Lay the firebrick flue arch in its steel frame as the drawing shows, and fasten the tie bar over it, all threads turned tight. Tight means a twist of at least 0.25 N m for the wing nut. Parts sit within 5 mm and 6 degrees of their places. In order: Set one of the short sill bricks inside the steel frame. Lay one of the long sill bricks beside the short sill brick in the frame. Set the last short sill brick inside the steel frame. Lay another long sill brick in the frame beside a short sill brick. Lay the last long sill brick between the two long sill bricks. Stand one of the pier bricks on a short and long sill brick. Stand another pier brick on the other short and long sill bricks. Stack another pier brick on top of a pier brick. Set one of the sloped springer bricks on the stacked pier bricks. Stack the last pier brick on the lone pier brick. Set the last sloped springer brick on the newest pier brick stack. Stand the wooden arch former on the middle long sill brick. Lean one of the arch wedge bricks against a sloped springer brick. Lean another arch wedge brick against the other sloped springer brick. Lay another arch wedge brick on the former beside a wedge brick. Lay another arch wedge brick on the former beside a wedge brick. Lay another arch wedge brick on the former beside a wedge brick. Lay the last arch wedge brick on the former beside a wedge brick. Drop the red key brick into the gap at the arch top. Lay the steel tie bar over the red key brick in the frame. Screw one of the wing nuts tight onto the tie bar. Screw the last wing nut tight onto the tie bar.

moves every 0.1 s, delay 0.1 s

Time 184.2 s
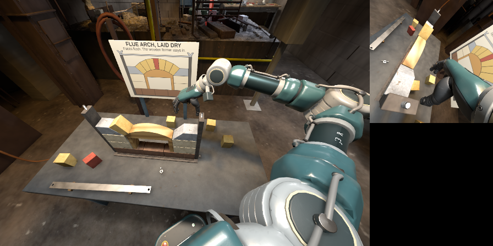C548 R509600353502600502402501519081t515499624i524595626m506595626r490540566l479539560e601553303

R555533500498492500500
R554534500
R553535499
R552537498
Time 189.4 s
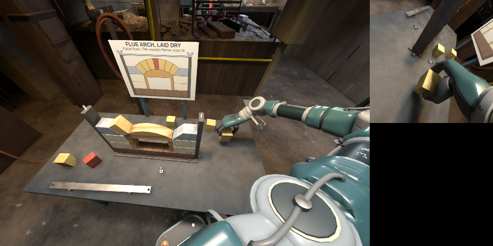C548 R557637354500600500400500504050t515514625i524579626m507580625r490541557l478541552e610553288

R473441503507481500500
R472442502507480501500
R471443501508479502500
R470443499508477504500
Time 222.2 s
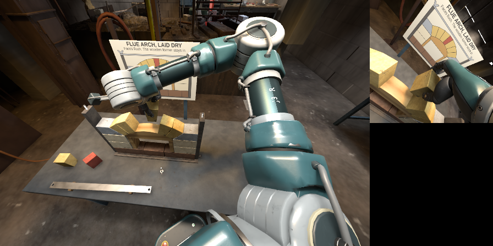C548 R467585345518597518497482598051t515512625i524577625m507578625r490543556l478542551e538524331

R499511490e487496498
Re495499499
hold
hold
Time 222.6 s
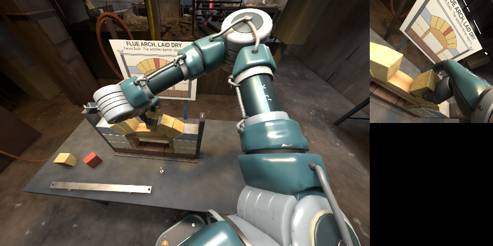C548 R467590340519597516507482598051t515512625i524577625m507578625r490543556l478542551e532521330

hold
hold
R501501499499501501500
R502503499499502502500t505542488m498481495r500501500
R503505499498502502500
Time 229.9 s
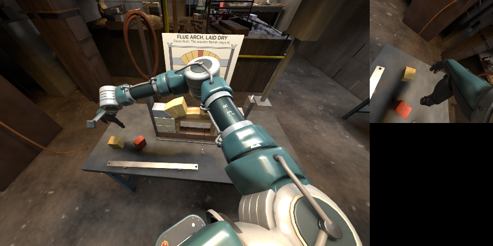C548 R412618352506599516406500534081t515498625i524595626m506595625r490540566l479539560e512547333

R473547497501482499500
R478542497501485500500
R484534496500490500500
R489526497500494500500
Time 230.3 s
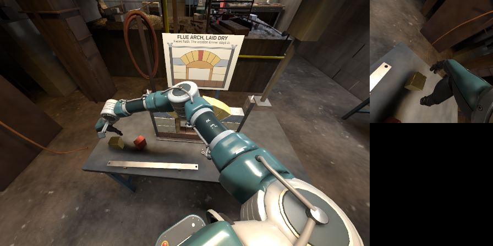C548 R399640351503599517400502505081t515498625i524595626m506595625r490540566l479539560e498567327

R494513498
R499504498
hold
hold
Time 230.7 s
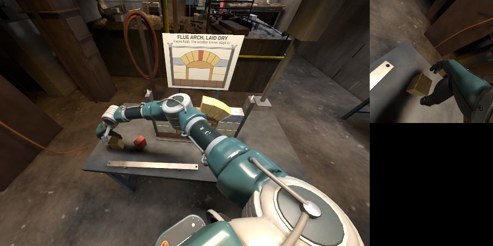C548 R397645351503599517400502502081t515498625i524595626m506595625r490540566l479539560e496570326

hold
hold
hold
R501499499
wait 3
R501508499500499500500t500504500i500496500m500495500
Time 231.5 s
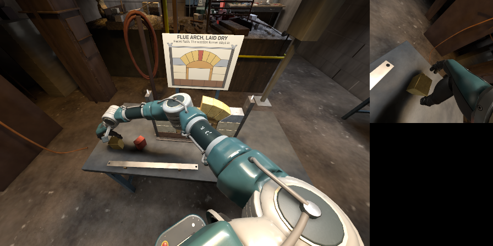C548 R397645351502599517400502502081t515498625i524595626m506595625r490540566l479539560e496570326

R501517499
R501521498500499500500i500496500m500495500e495513494
R500518498t500503500i500496500m500495500
R500514498t500503500i500496500m500495500
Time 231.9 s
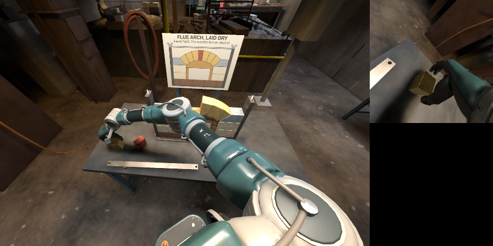C548 R398651351502599516400502500073t515502625i524591626m506590625r490540566l479539560e495573324

R501510499t500503500i500496500m500495500
R501506498t500503500i500496500m500495500
R500503498t500503500i500496500m500495500
Rt500503500i500496500m500495500
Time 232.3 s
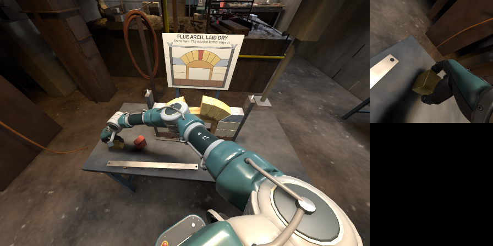C548 R398656351502599516400502500063t515506625i524585626m506583626r490540566l479539560e494576323

R500500499t500503500i500495500m500495500
Rt500504500i500495500m500500499
Ri500495500m500501500
Rt500504500i500499500
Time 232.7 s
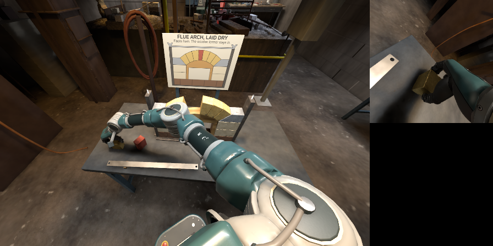C548 R398656351502599517400502500056t515509625i524580626m506580625r490540566l479539560e494577323

Rt500506500i499497500m500497500
Rt501521497i499489498m500489497r500500497l500501498
Rt503535492i498481496m500482495l501500497
Rt503539490i498479496m500482495r500500497l501500497
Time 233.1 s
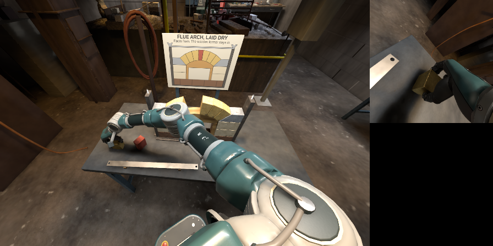C548 R398656351502599516400502500052t515512625i524579625m506579625r490540565l479539559e494577323

R500499498t503540488i498477495m499480494r500500497l501500497
Rr500500497
Rr500500497l500500498
R500493498501501501500r500500497l500500498
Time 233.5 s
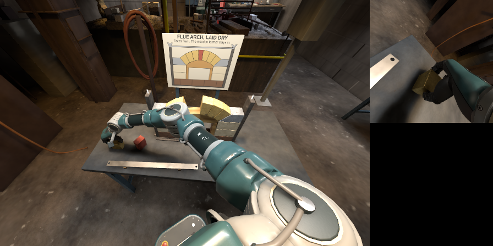C548 R398656351502599516400502500050t515513624i523579625m506578625r490540561l479539555e494577323

R501484498501502501500
R502470499501505500500r500501497l500501498
R504458499501509499500e506465511
R507446498501513500500e510453512
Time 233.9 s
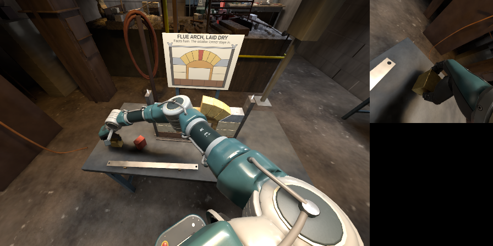C548 R398647351502598518400501506050t515513624i523579625m506578625r490540558l479540553e496572325

R512440498502517500500r500501499l500501499
R519438497502520499500
R526441497502522498500e518455506
R533444498502524498500t503540489r499501499l500501499e519455503
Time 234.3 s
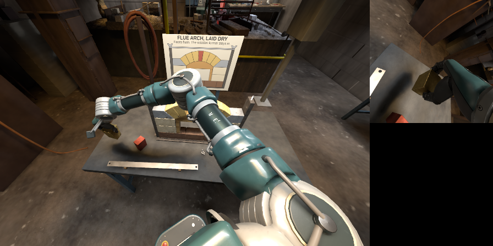C548 R405624351508598520405501531050t515513624i523579625m506578625r490541557l478541552e503552330

R540449499502526498500
R545454499502527498500
R550459499502527498500
R553464499502526497500e526470497
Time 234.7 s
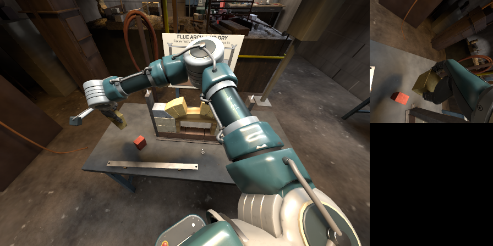C548 R426600351518597519427500568050t515513624i523578625m506578625r490542556l478542551e516530331

R555468500501526496500e526472496
R557470500501527496500e527477496
R559473501501526496500e530481496
R560475502500525496500e532484495
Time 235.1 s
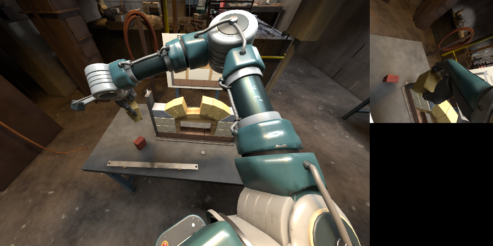C548 R447588352526595514454500589050t515513624i523578625m506578625r490542556l478542551e526522330

R561477503500524496500e533486494
R561478504500523496500e536490494
R562479505499522496500e538493493
R562480509499521497500e541497492
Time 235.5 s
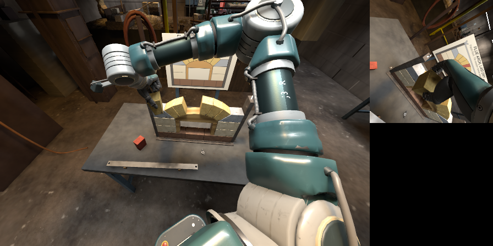C548 R473578353533594505486500599050t515513624i523578625m506578625r490542556l478542551e541515327

R562481513499519497500e542500491
R557488521499514497500e539506493
R548500532499507498500e535513495
R535517533e525518499
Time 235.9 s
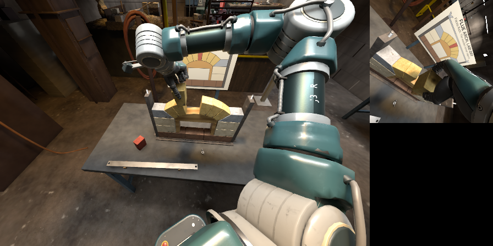C548 R498572360536593496510500600050t515513624i523578625m506578625r490542556l478542551e558515324

R520534523e513520504
R509539511500500499500e505517506
R504532503
R503519499
